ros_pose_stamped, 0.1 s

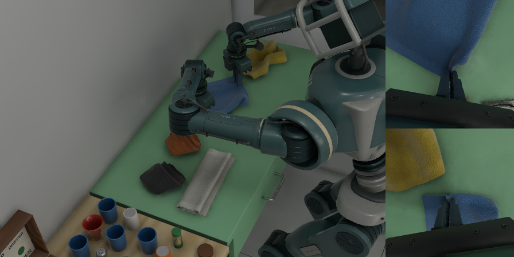R 540 -143 804, 0 -1 -100, -96 30 0, 4. L 519 90 811, -1 -1 -100, -100 5 1, 4. Base. Camera -533 1157 2174, 52 -51 -68, -75 -66 -8
right_pose: {position: {x: 0.5402, y: -0.1430, z: 0.8044}, orientation: {x: 0.593, y: -0.805, z: 0.004, w: 0.002}}
right_gripper: {position: 0.0043}
left_pose: {position: {x: 0.5195, y: 0.0897, z: 0.8107}, orientation: {x: 0.688, y: -0.726, z: 0.002, w: 0.006}}
left_gripper: {position: 0.0044}
base: {forward: 0.0000, left: 0.0000, turn_left: 0.000}

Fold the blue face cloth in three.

right_pose: {position: {x: 0.5358, y: -0.1435, z: 0.8049}, orientation: {x: 0.609, y: -0.793, z: 0.002, w: 0.003}}
right_gripper: {position: 0.0000}
left_pose: {position: {x: 0.4997, y: 0.0863, z: 0.8087}, orientation: {x: 0.673, y: -0.739, z: -0.002, w: 0.003}}
left_gripper: {position: 0.0000}
base: {forward: -0.0001, left: 0.0002, turn_left: 0.000}
